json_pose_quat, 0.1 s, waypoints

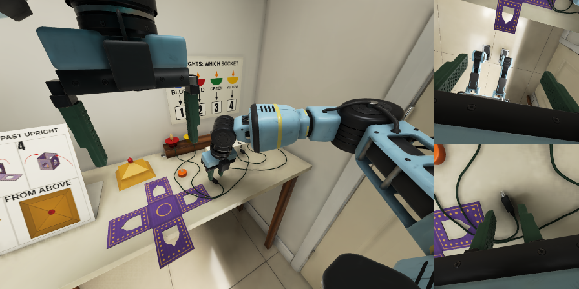R 600 -240 829, 25 1 -97, 2 -100 0, 34. L 429 -48 1105, 0 0 -100, 0 -100 0, 110. Base. Camera 231 -44 1204, 76 -42 -50, -48 -88 0
{"right": {"position": [0.600, -0.240, 0.829], "rotation": [0.003, -0.992, -0.010, -0.125], "gripper": 0.034}, "left": {"position": [0.429, -0.048, 1.105], "rotation": [0.000, -1.000, 0.001, 0.000], "gripper": 0.110}, "base": [0.000, 0.000, 0.000]}

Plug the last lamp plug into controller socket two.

{"right": {"position": [0.599, -0.238, 0.828], "rotation": [0.004, -0.992, -0.010, -0.123]}, "left": {"position": [0.429, -0.048, 1.104]}}
